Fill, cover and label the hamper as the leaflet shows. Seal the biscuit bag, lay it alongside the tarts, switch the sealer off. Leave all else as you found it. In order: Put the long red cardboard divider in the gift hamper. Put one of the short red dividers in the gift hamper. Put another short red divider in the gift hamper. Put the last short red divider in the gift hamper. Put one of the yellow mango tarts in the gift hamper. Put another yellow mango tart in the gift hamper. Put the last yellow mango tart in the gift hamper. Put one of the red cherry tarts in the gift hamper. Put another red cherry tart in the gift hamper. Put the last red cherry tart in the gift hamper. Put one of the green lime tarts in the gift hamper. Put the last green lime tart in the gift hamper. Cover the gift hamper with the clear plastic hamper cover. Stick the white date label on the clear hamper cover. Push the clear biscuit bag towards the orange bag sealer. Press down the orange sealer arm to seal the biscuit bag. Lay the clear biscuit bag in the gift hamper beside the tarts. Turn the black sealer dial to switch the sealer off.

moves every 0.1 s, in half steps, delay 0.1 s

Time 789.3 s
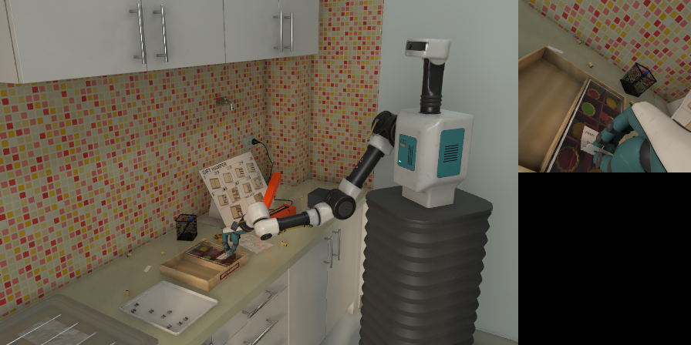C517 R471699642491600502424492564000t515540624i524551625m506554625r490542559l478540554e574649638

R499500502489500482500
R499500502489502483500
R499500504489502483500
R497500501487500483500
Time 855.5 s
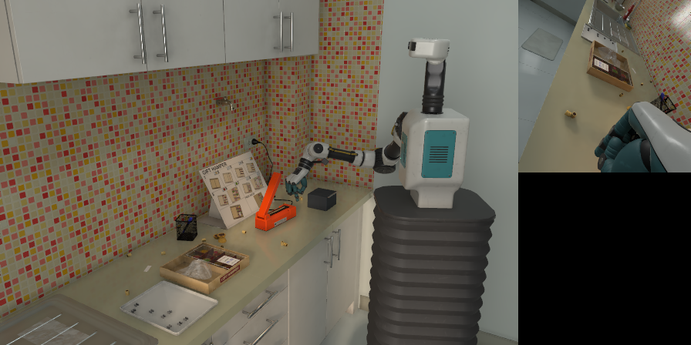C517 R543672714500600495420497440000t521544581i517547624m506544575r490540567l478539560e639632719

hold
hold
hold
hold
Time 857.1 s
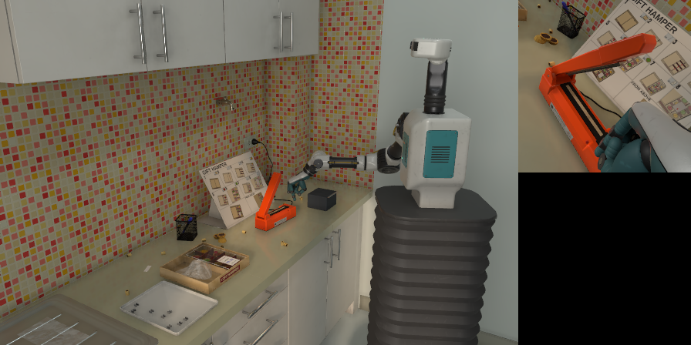C517 R541688758496600491406499534000t521544581i517547624m506544575r490540567l478539560e638634717

R466514592498558499500
R469512576501552498500
R480520546501536498500
R490528518503518499500
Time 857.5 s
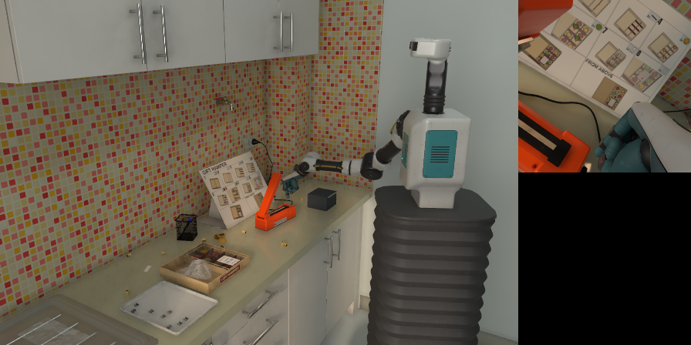C517 R536692774493599491423500564000t521544581i517547624m506544575r490540567l478539560e620636711

R497520503503506499500
hold
hold
hold
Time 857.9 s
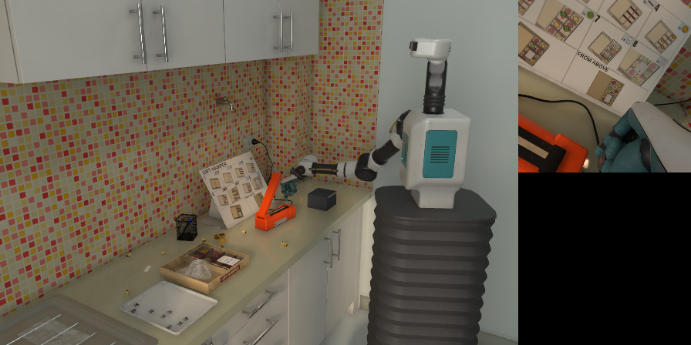C517 R535695774494599492425500566000t521544581i517547624m506544575r490540567l478539560e617636710

hold
R501496496
hold
R504494495
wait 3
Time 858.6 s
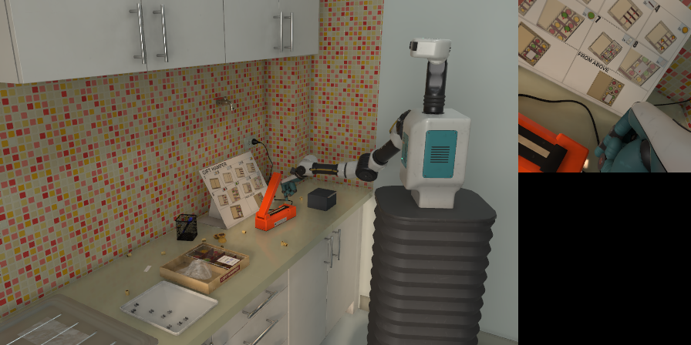C517 R535695774493600492425500566000t521544581i517547624m506544575r490540567l478539560e618637710

R506514496
R510530495
R513538492
R511532491499500502500
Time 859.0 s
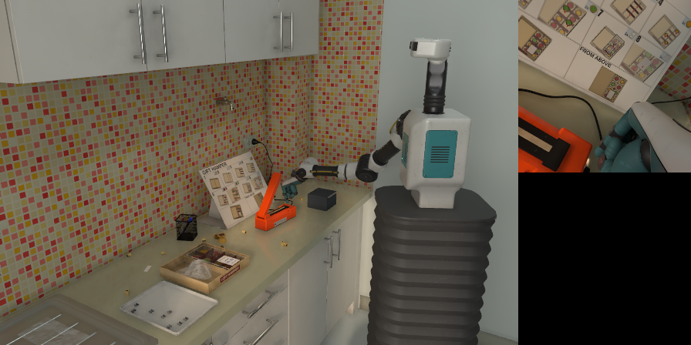C517 R537700774494599492425500566000t521544581i517547624m506544575r490540567l478539560e618638709

R510524491
R511516491
R512508489
R510502489
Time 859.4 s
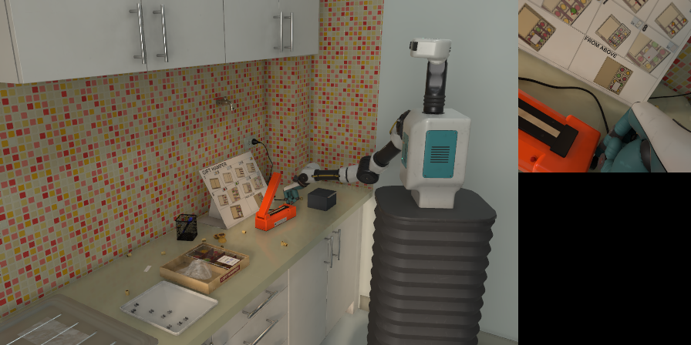C517 R538704772493599492425500566000t521544581i517548625m506544575r490540567l478539560e619639708

R510494489
R512490489
R512488489
R513488487i501495498
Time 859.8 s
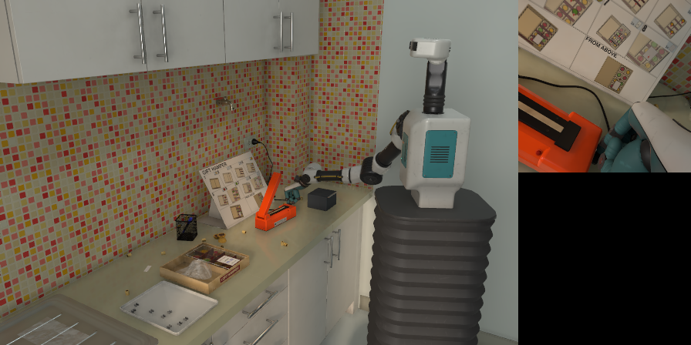C517 R539703771492599492425499566000t521544581i516552626m506544575r490540567l478539560e623640708

R515492486i501494498
R515496486i501493498
R515496486i501496499
R515496488
